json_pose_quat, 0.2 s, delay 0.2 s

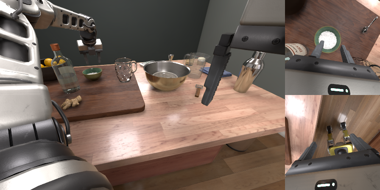R 277 29 261, 0 0 -100, 0 -100 0, 110. L 382 728 153, 15 42 -90, 94 -34 0, 54. Camera 103 62 360, 60 58 -56, 70 -72 0
{"right": {"position": [0.277, 0.029, 0.261], "rotation": [0.000, -1.000, 0.000, 0.000], "gripper": 0.110}, "left": {"position": [0.382, 0.728, 0.153], "rotation": [0.132, -0.796, -0.560, -0.186], "gripper": 0.054}}

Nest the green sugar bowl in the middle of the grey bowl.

{"right": {"position": [0.278, 0.029, 0.261]}, "left": {"position": [0.370, 0.748, 0.127], "rotation": [0.141, -0.764, -0.606, -0.174]}}
